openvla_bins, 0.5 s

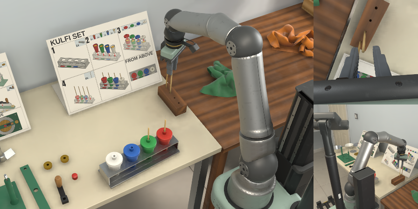R 57 -134 1701, -3 70 72, -51 61 -61, 23. Base. Camera 1299, 4 -69 -72

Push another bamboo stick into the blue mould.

127 138 138 128 128 128 53 128 128 128
